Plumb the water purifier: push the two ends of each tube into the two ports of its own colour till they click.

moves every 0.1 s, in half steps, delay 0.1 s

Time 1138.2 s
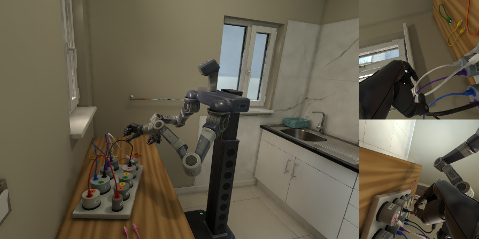C515 R456629567446550433578500437000t514541623i518552625m506544568r490541561l478540555e506618675 L424608528419543461549514414020t517477606i517429608m507456574r490459566l478461560e523614469

hold
hold
L491506495
L481512489
L477512487
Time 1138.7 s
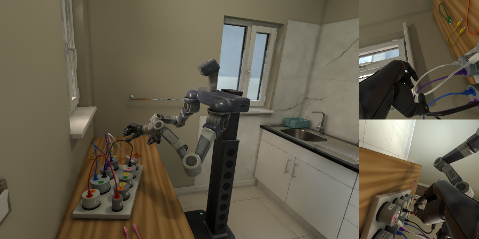C515 R456629567446550433578500437000t514541623i518552625m506544568r490541561l478540555e506618675 L423609528419543460550514414020t517477606i517429608m507456574r490459566l478461560e523615469

Rt501503499 L477512487
L477512487
L477512487
L477512487
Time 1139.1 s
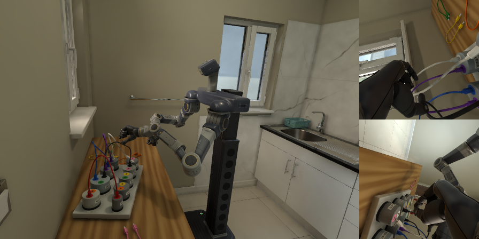C515 R456629566446550433578500437000t514541623i518552625m506544568r490541561l478540555e506618675 L417612525419543460550514414020t517477606i517429608m507456574r490459566l478461560e522614469

L479512488
L486506492
Lt500501500
hold
